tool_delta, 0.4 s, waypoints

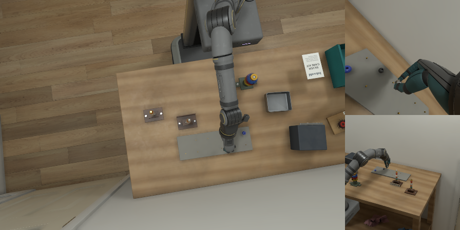R 230 944 -25, 0 100 0, 12 0 -99, 3, tips 13 28 105, 13 50 106, 6 38 53. Base. Camera 1011, 0 99 11, 100 0 0

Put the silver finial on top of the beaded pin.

R382434405500500492497t502510497i501490497m500500500 B500500500
